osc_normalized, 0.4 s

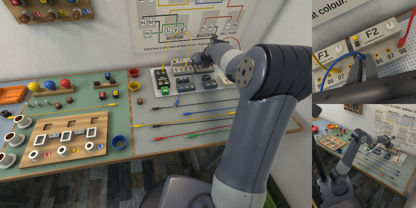R 702 180 73, 61 24 -76, 36 -93 0, 10. Base. Head 20 52. Camera 12 179 545, 58 21 -79, 34 -94 0

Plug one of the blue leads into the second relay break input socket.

[-0.002, 0.005, -0.066, 0.000, 0.000, 0.000, 1.00, 0.000, 0.000, 0.000, 0.000, 0.000]
